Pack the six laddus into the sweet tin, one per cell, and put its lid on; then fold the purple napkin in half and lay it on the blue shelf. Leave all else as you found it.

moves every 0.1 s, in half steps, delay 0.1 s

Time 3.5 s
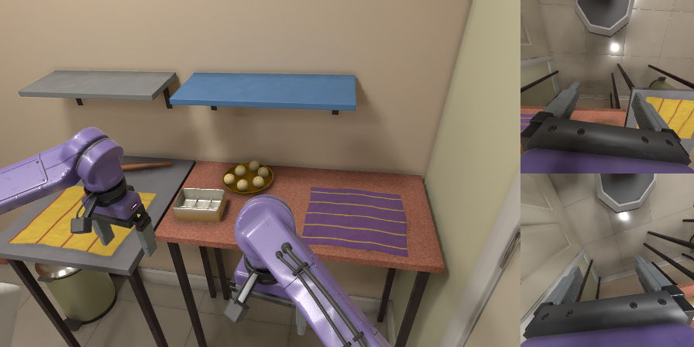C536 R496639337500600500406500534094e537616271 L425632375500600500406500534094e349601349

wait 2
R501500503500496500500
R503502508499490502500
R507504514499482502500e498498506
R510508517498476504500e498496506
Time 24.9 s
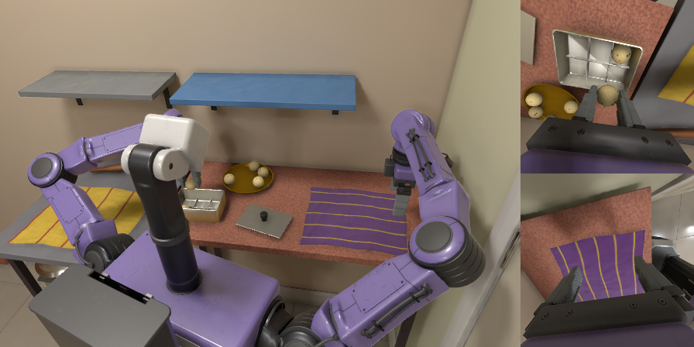C536 R580659431500600500477500403094e567614349 L436664466503599512401501515037e355629439

hold
hold
hold
hold
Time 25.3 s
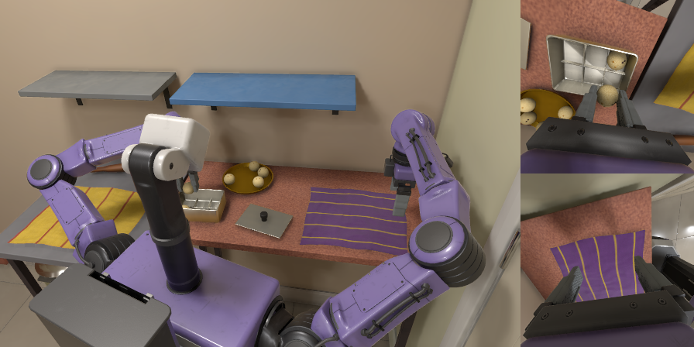C536 R580659431500600500477500403094e567614349 L435667465501600508401500513037e355630439

hold
L498514499500502500500
L499526497500504500500
L498536499
L498536499
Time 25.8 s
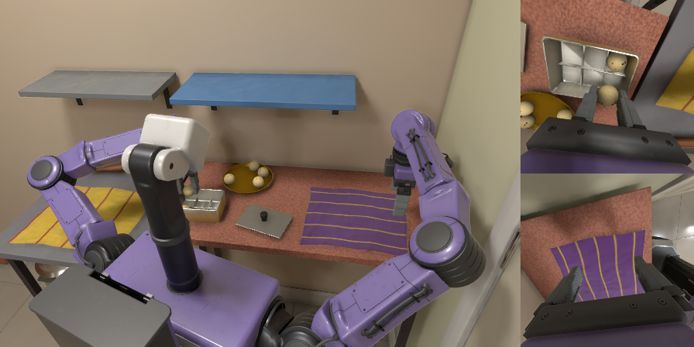C536 R580659431500600500477500403094e567614349 L434670465501600508401500514037e354631440

L496534500
L496528500
L496516500
hold
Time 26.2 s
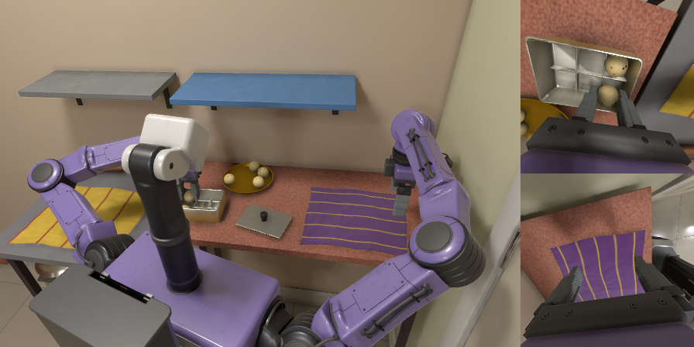C536 R580659431500600500477500403094e567614349 L434675465501600508401500515037e353634440

hold
L500500500502500501504
hold
hold
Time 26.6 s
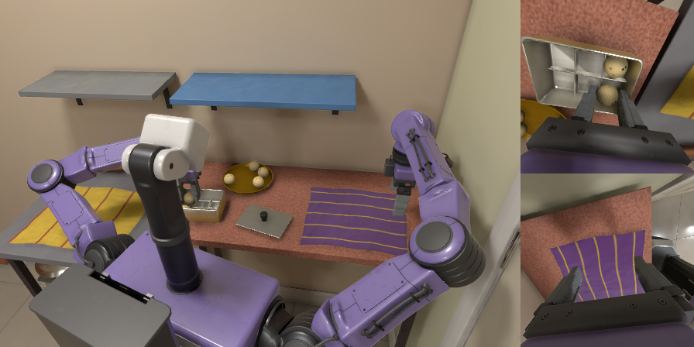C536 R580659431500600500477500403094e567614349 L434676465501600509401500515041e353635440

hold
hold
hold
L503480499
L508460501
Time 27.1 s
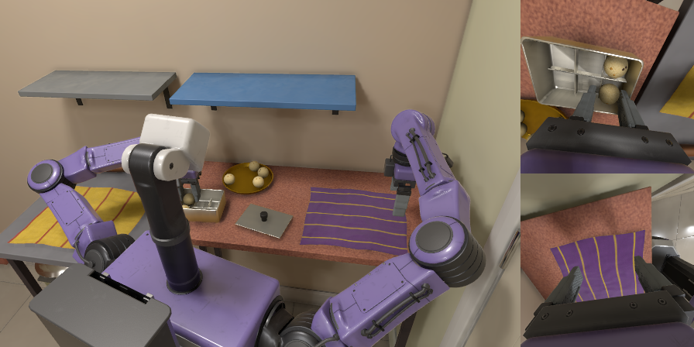C536 R580659431500600500477500403094e567614349 L434676465501600509401500515041e353635440

L520442509505498498500
L533442519511496496500
L554464541523492492500
L572492560533490488508
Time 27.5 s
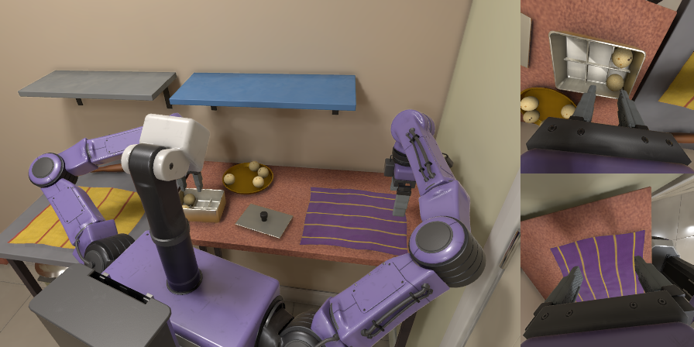C536 R580659431500600500477500403094e567614349 L438666467502599513401501513041e356629440

L586512574539488486500
L592516579541488485500
L598512586539488486500
L603508588533490488500e584484538
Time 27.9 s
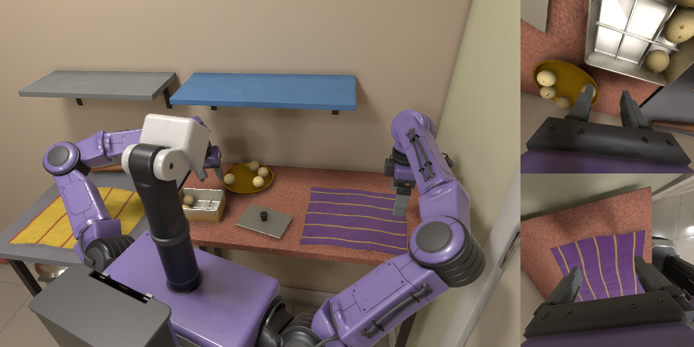C536 R580659431500600500477500403094e567614349 L453668480507593536400506506049e365624444

L604500591526492491500
L603494588516496494500
L593490582509498495500
L581488570
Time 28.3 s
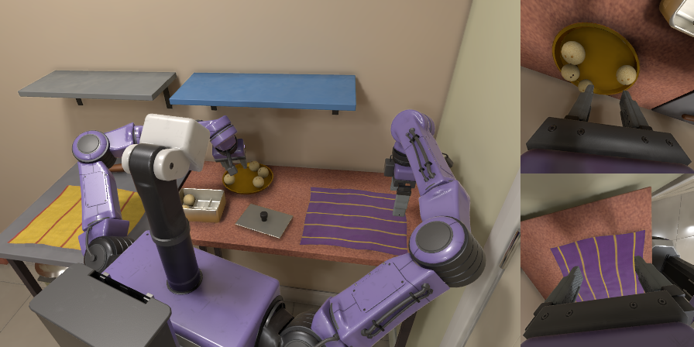C536 R580659431500600500477500403094e567614349 L471667496509587549400509502049e382621451

L560492552
L541500537
L523510523
L511516516
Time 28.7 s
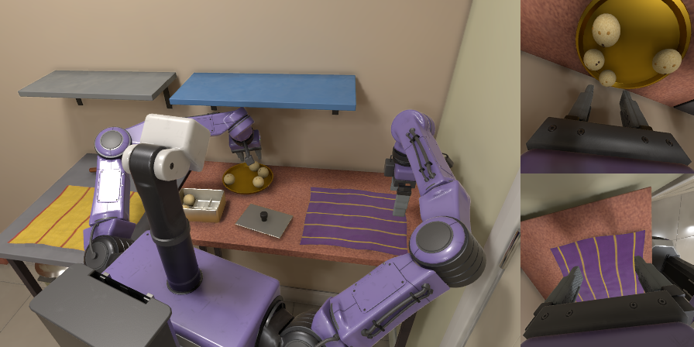C536 R580659431500600500477500403094e567614349 L482666505510586549401510502049e395620454

L503514508
hold
hold
hold
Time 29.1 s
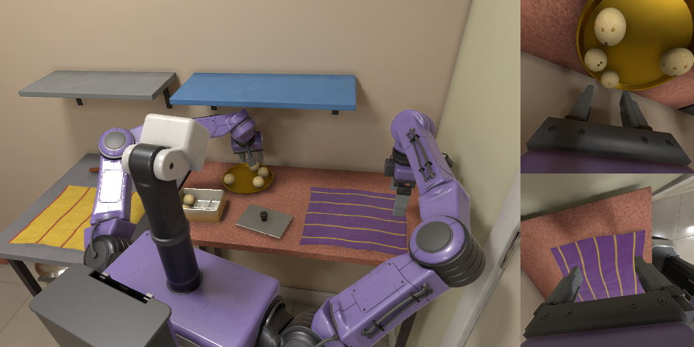C536 R580659431500600500477500403094e567614349 L483669507510586550401510502049e397622455

hold
L500512500
L501524503
L500534504
L499536506
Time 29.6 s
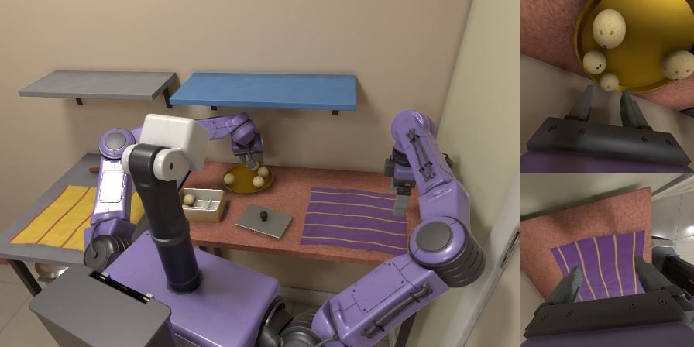C536 R580659431500600500477500403094e567614349 L483670507510586550401510503049e397622455

L499532506
L500528504
L502522505
L502520505
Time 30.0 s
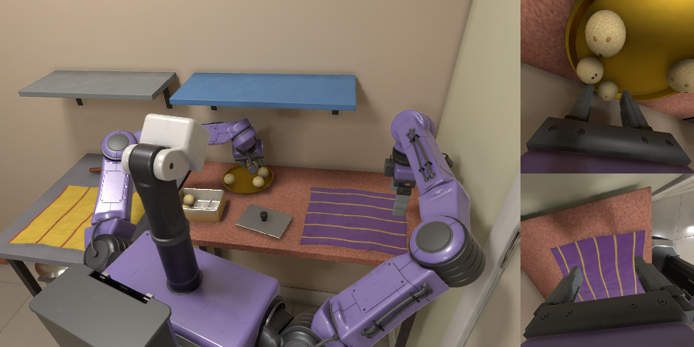C536 R580659431500600500477500403094e567614349 L483677508510586550401510502049e397624456

L500514504
hold
hold
L501498498502500501497
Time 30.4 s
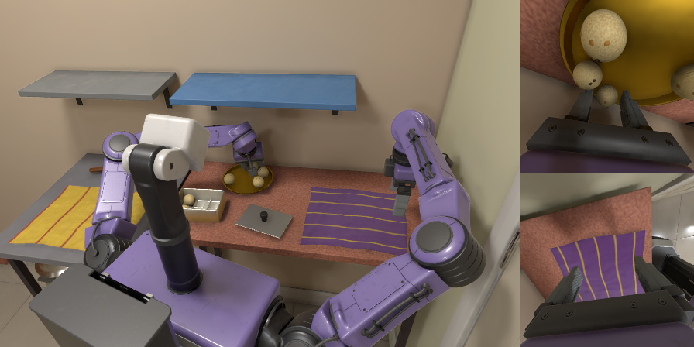C536 R580659431500600500477500403094e567614349 L483679509510586550401510502049e397626457

L501498498500500500496
L500500500500500500497
hold
L500500500500500500497
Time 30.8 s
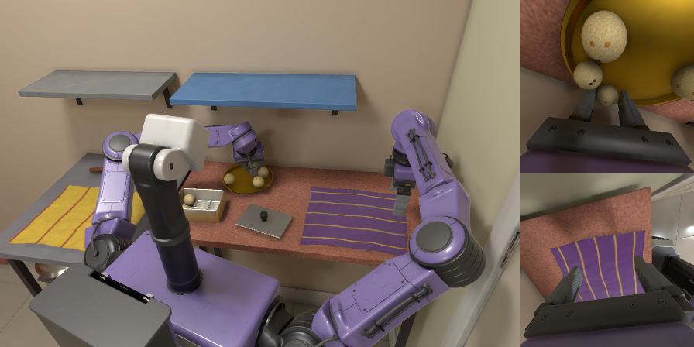C536 R580659431500600500477500403094e567614349 L483679509510586550401510503043e397626457

hold
L500500500500500500497
L500500500
L500500500500500500497
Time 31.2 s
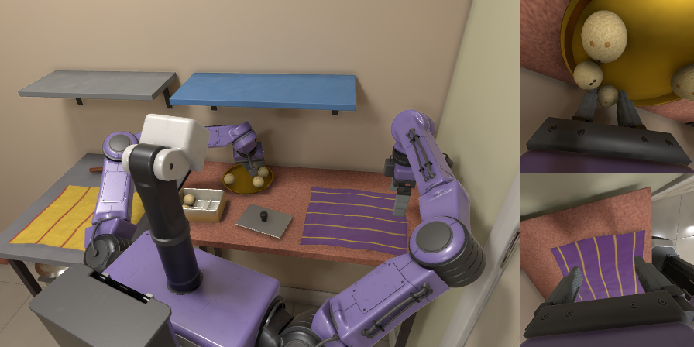C536 R580659431500600500477500403094e567614349 L483679509510586550401510503037e397626457

hold
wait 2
L498482495
L496462489
L489440476
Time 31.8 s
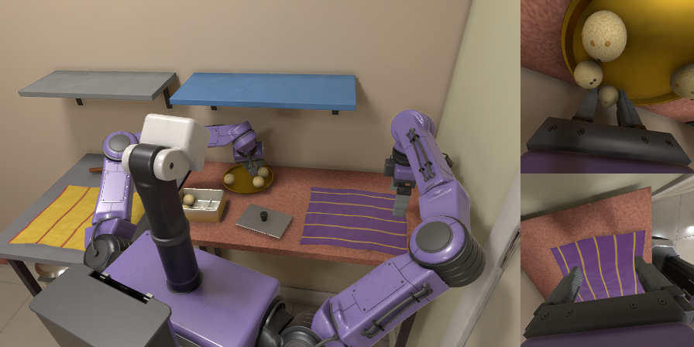C536 R580659431500600500477500403094e567614349 L483678508510586550401510503036e397625457

L480432461
L463444434e452476479
L448466414
L435486398
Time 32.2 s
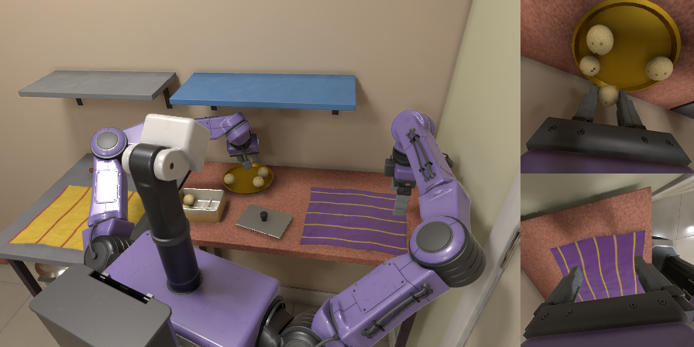C536 R580659431500600500477500403094e567614349 L479667500511586550401511503036e393620453

L430492394497500501500
L428494388492502503500
L431496387485504504500
L435498393474506509500
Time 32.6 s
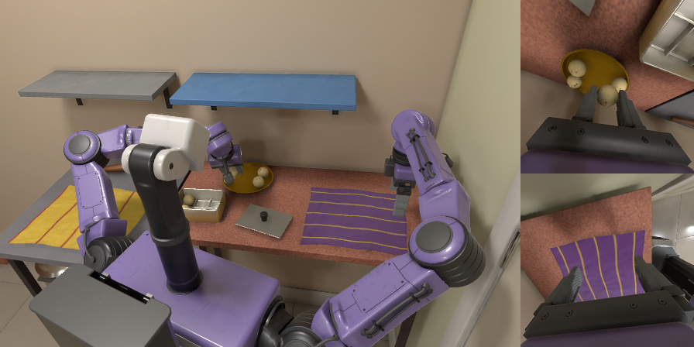C536 R580659431500600500477500403094e567614349 L466665481511587548401510503036e379619448

L441498400467508510500
L450496415462510512500
L459496428460510513500
L465496439458510512500
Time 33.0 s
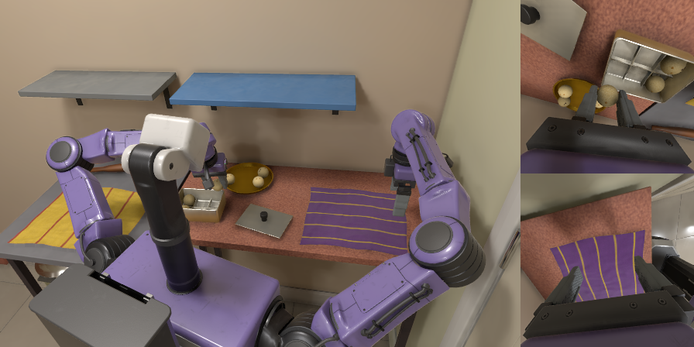C536 R580659431500600500477500403094e567614349 L456665463508595531400506507036e369620444

L468496443460510513500
L471500451463510510500
L476504459470508509500
L485512474480506506500
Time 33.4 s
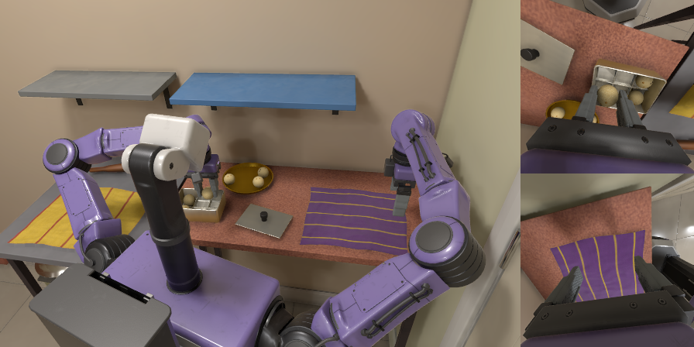C536 R580659431500600500477500403094e567614349 L451664453502600507401501513036e367621443

L493516486
L498514495
hold
hold
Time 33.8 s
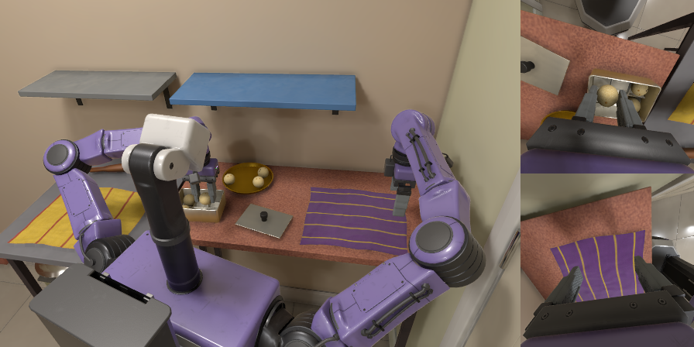C536 R580659431500600500477500403094e567614349 L449667451500600501401500515036e366622444

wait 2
L502514501498500499500
L501526503
L502538501
L502536501
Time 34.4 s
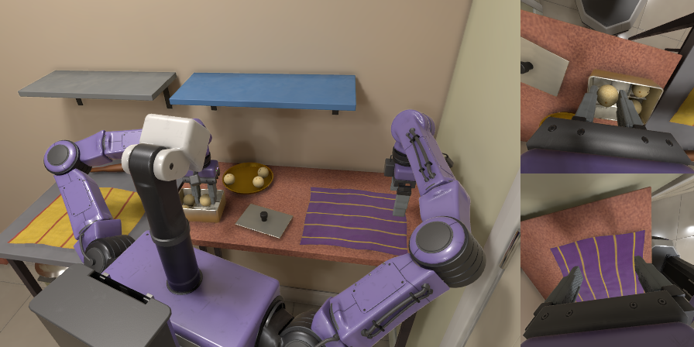C536 R580659431500600500477500403094e567614349 L449669451500600500401500514036e366623445

L503532499
L504526500
L503516499
L503508499
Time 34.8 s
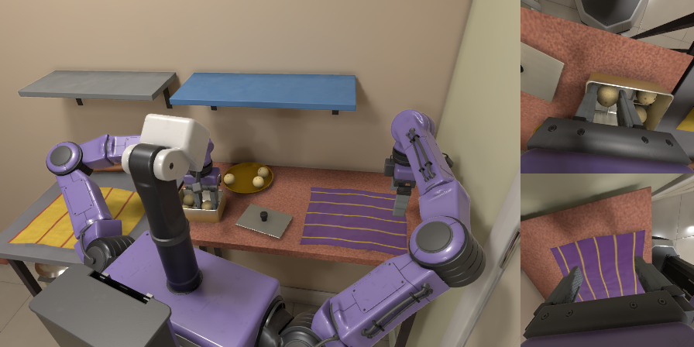C536 R580659431500600500477500403094e567614349 L450675451500600500401500515036e366625446

hold
L500500500499500502504
hold
hold
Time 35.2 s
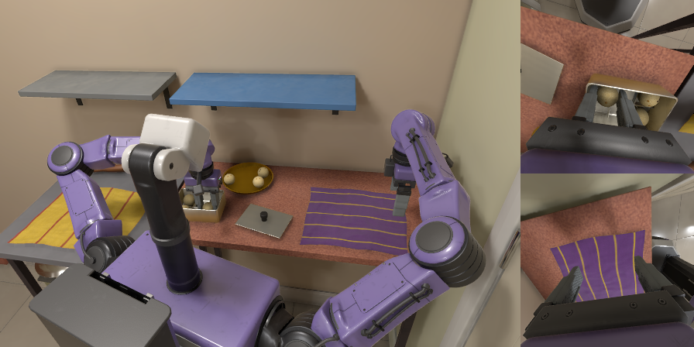C536 R580659431500600500477500403094e567614349 L450676451500600500401500515036e366625446

hold
hold
hold
hold
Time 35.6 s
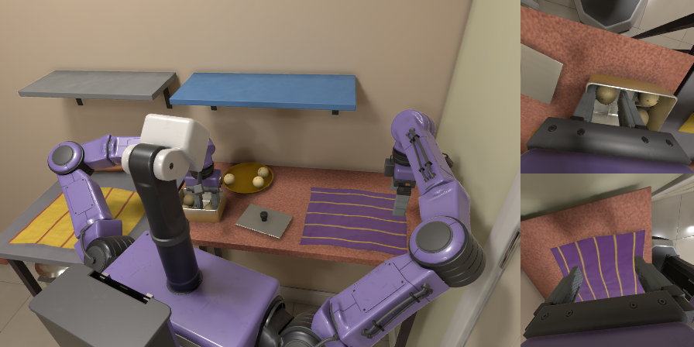C536 R580659431500600500477500403094e567614349 L450676451499600499401500514040e367625446

hold
hold
L498480499
L496462500501498498500
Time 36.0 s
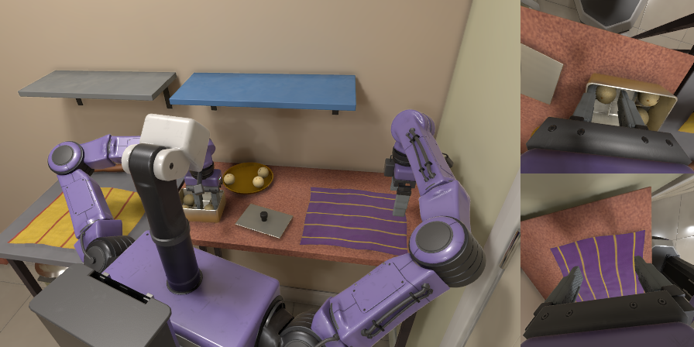C536 R580659431500600500477500403094e567614349 L450676451499600499401500514040e367625446

L503442508504496500500
L514438519508492501500e519474495
L539456536518484503500
L561480550524474504508
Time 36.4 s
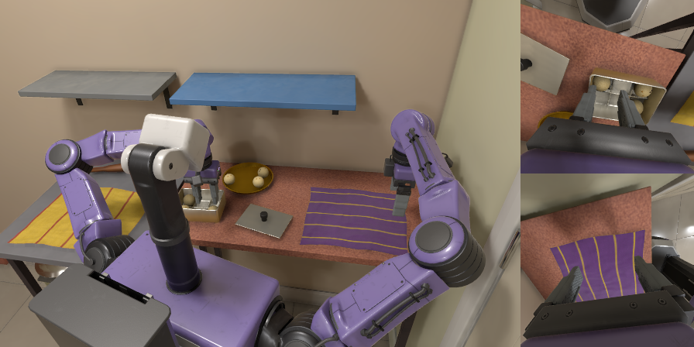C536 R580659431500600500477500403094e567614349 L451667452500600502401499512040e368622445

L574500560531470505500
L578504562532468503500
L578504562532470503500
L576502561532470503500
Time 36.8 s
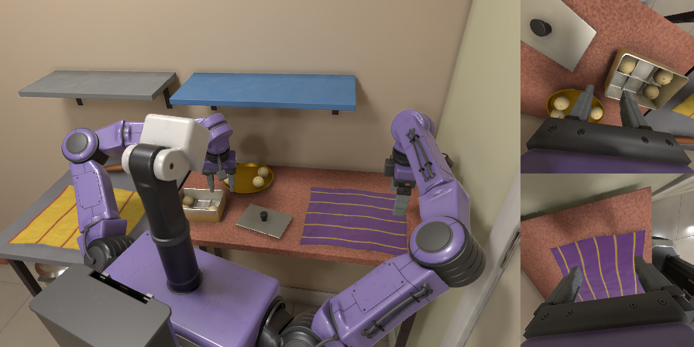C536 R580659431500600500477500403094e567614349 L462665462495598518400496495048e381615447

L576502561533470504500
L576502561534468502500
L573502558532470503500
L568502555530474502500
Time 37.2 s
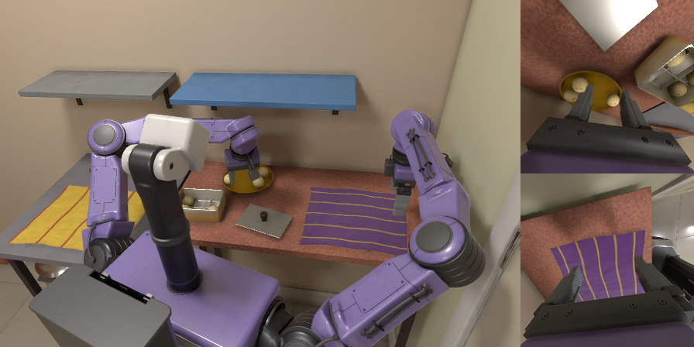C536 R580659431500600500477500403094e567614349 L476665473487593535403496475048e400611447

L551504544523480501500
L534508532517486501500
L518514519509492500500
L508518512
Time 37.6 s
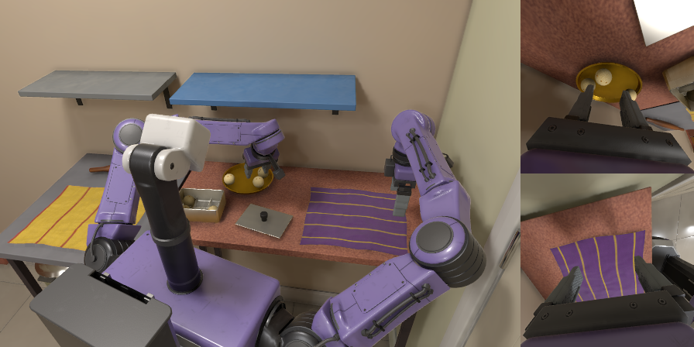C536 R580659431500600500477500403094e567614349 L486666481480587546408500461048e414610445

L501514507
hold
L498502499
hold
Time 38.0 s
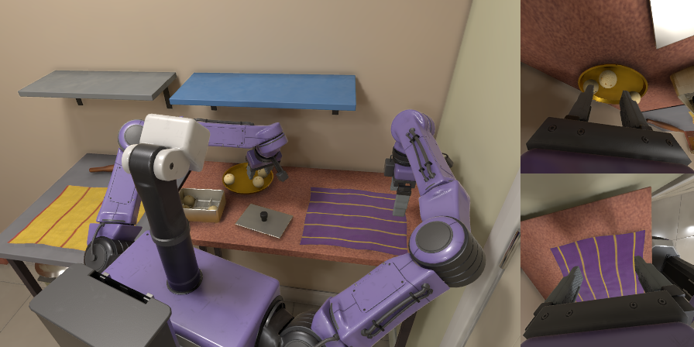C536 R580659431500600500477500403094e567614349 L487668483480586547409500460048e416611446

hold
hold
L498512504
L499524506
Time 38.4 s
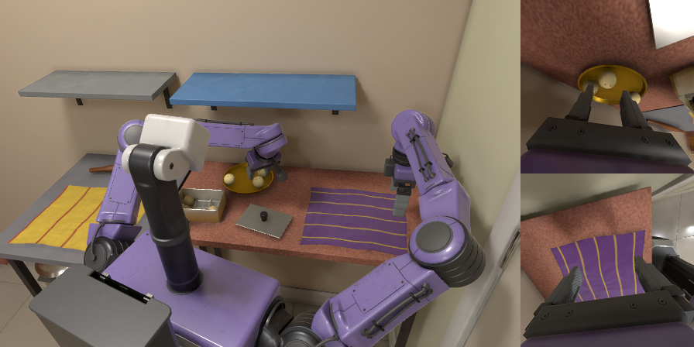C536 R580659431500600500477500403094e567614349 L487668483480586547408501460048e416611446

L498536510
L498538510
L497534507
L498528506
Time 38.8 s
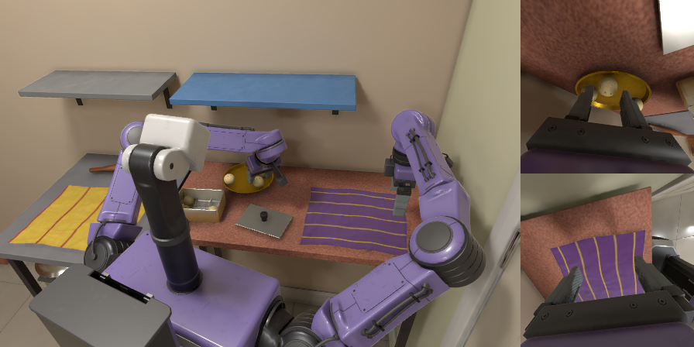C536 R580659431500600500477500403094e567614349 L487674484480586547408500460048e416614448

L498524506
L498520504
L499514502
hold
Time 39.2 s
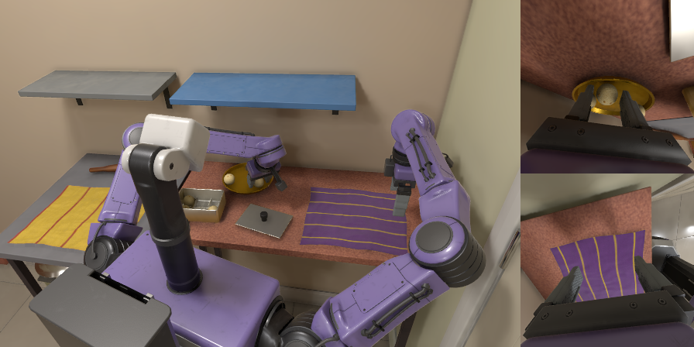C536 R580659431500600500477500403094e567614349 L486679486480586547408500460048e416616449

hold
L500500500500500500497
hold
L499500502500500500497
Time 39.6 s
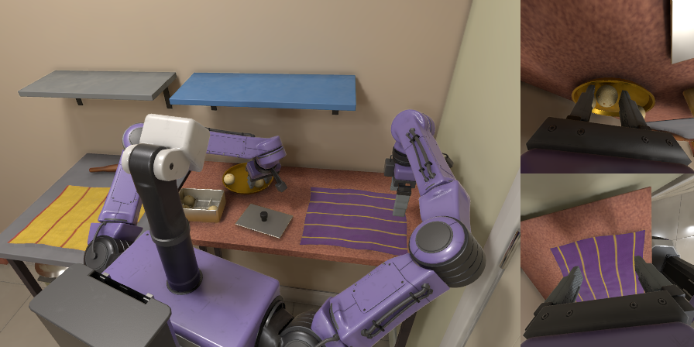C536 R580659431500600500477500403094e567614349 L486679486480586547408500460045e416616450

hold
L498498499500500500497
hold
L500498500500500500497
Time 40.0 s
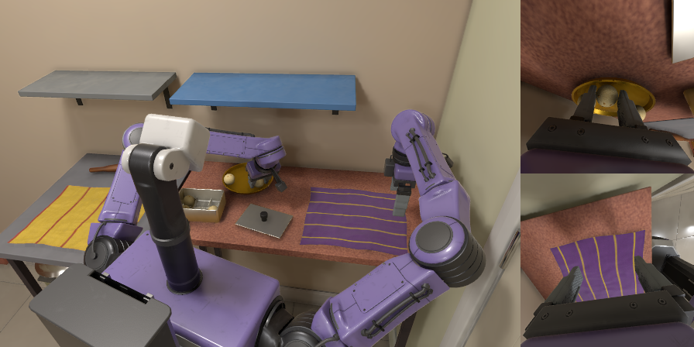C536 R580659431500600500477500403094e567614349 L486679486480586547408500460039e416616450

L500500500
L500500500500500500497
hold
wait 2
L502484496
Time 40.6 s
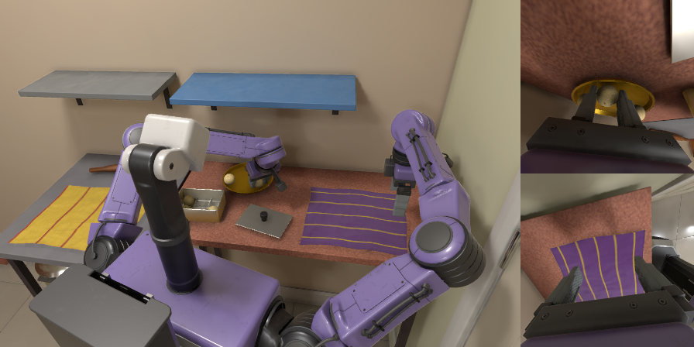C536 R580659431500600500477500403094e567614349 L486679486480586547408500460037e416616450

L501466492
L499442482498502499500
L490432474494508499500
L469444467487516499500
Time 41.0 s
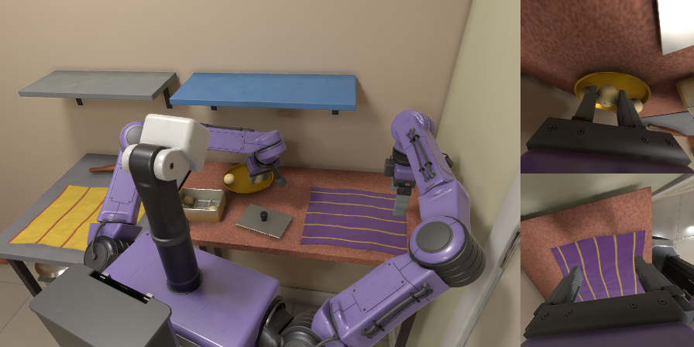C536 R580659431500600500477500403094e567614349 L486672484480586547408500460037e415614448

L447466462479524498500
L430484461475530498500
L426490459473532497500
L426494459473532497500
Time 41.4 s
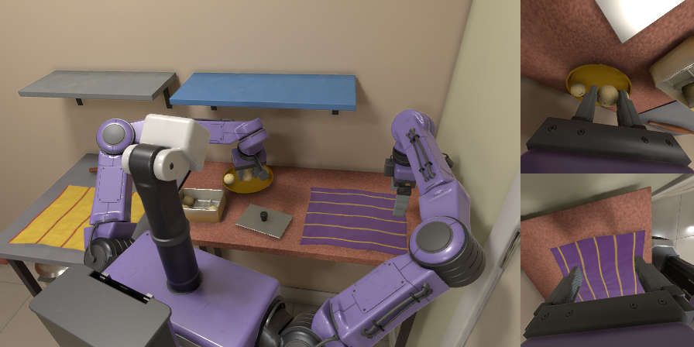C536 R580659431500600500477500403094e567614349 L477666477488592538403498475037e403611447

L428494460473530497500
L428494460473530497500
L428494460472530499500
L428494460474530500500
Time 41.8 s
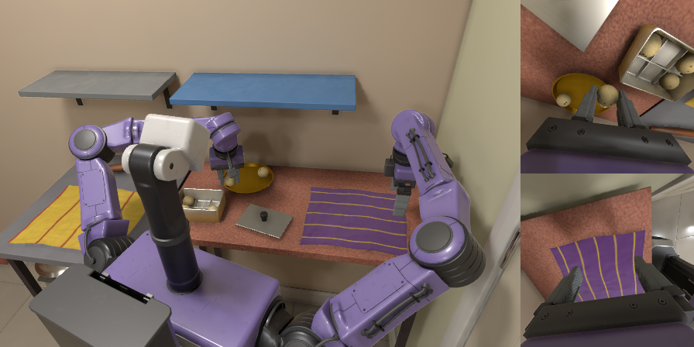C536 R580659431500600500477500403094e567614349 L464665470497597524400498495037e384614447

L433494462477528499500
L447498471481522498500
L463504480486516498500
L479514489491508500500
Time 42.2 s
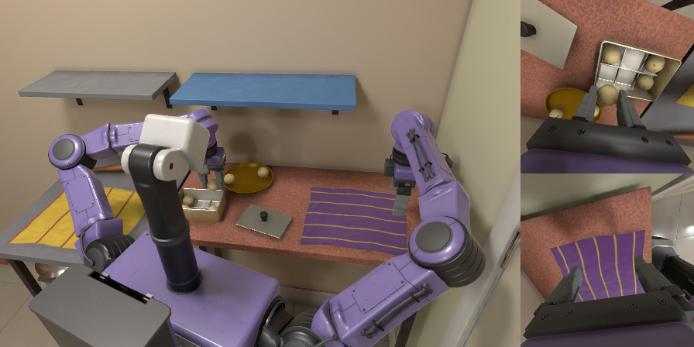C536 R580659431500600500477500403094e567614349 L453664463501599512401500511037e371619444

L492518494e491516507
L496514498
hold
hold
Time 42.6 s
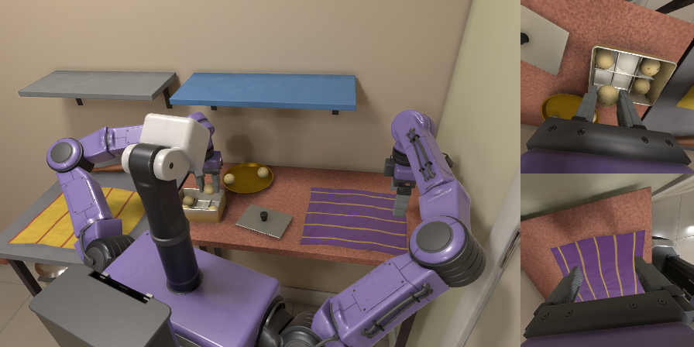C536 R580659431500600500477500403094e567614349 L451667462501600509401500514037e368622445

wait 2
L500514500500502500500
L500526500500504500500
L500536500
L502536501
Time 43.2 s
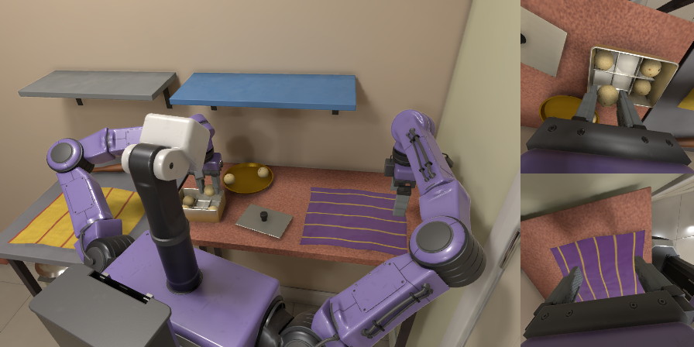C536 R580659431500600500477500403094e568614349 L451669462501600509401500515037e368623445

L504534500
L505528498
hold
L501506498
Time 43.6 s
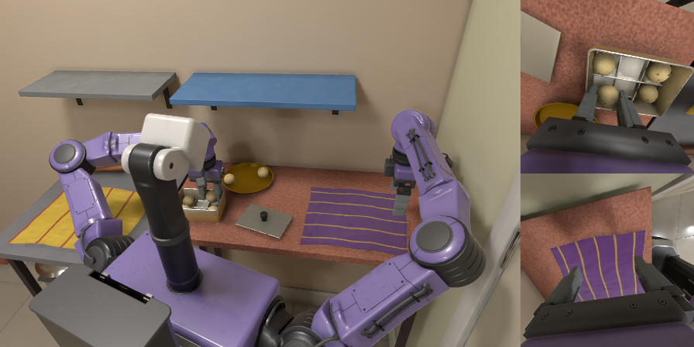C536 R580659431500600500477500403094e568614349 L452675462501600509401500516037e368625447

hold
L500500500500500500504
hold
hold
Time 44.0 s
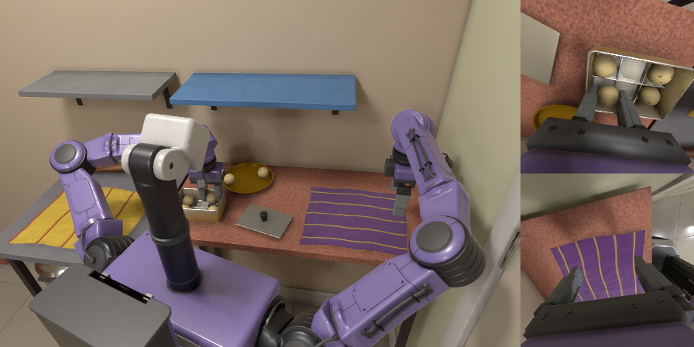C536 R580659431500600500477500403094e567614349 L452676462501600509401500516038e368625447

hold
hold
hold
L497482501
L497462503
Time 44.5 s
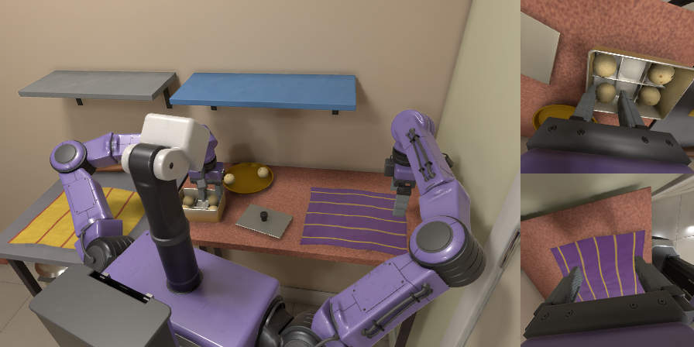C536 R580659431500600500477500403094e567614349 L452676462501600509401500516041e368625447

L507444509503504497500
L522444520509510495500
L551468537517518490500
L575496552523524486508
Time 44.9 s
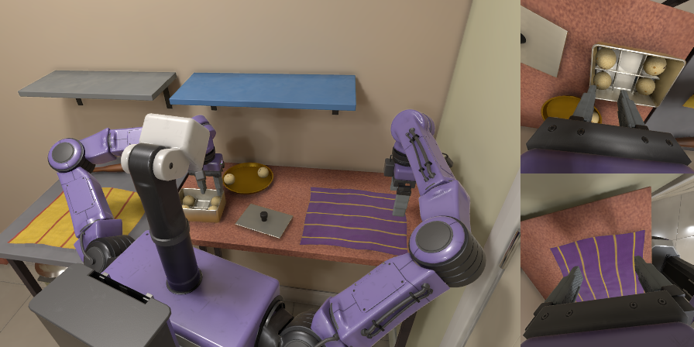C536 R580659431500600500477500403094e567614349 L452669463502600510401501517041e369622446

L593514562529528484500
L599514569529530482500
L599506578529530482500
L597500588529530482500
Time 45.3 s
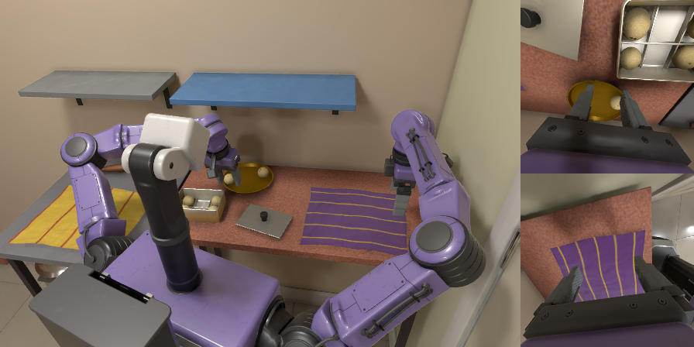C536 R580659431500600500477500403094e567614349 L468668474514596525406505534049e377621449

L588492588527528483500
L575490583523524486500
L555490563518516488500
L539498545512510492500
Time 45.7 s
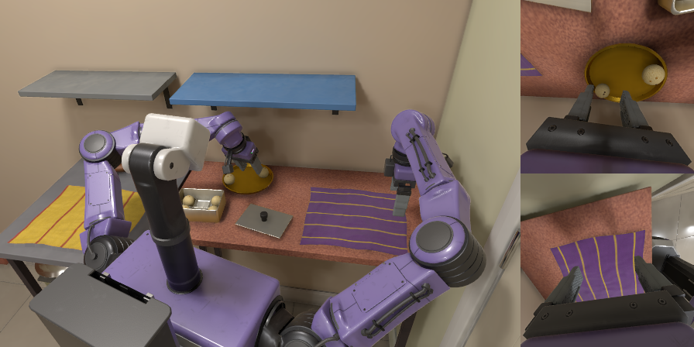C536 R580659431500600500477500403094e567614349 L484667490528589536414507551049e386622453

L524508526507506494500
L513516514
L504514506
hold
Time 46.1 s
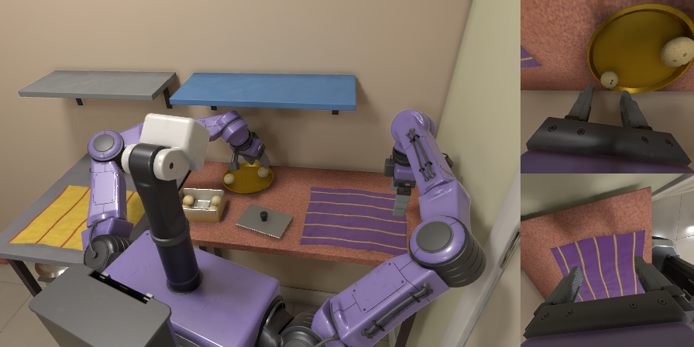C536 R580659431500600500477500403094e567614349 L489668496533586539417507555049e390624455

hold
hold
hold
L501512503
L504524506
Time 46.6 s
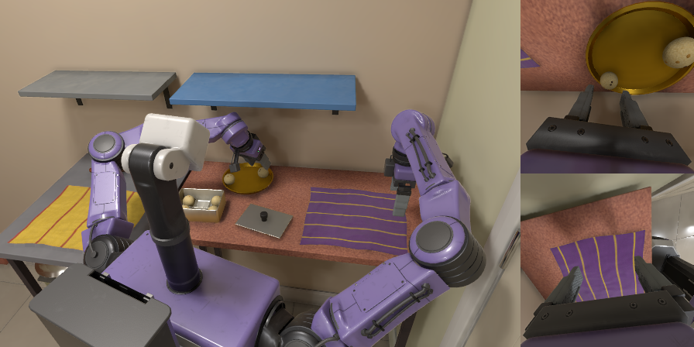C536 R580659431500600500477500403094e567614349 L489669496533586539417507555049e390624455

L505536509
L505536509
L504532506
L505526504
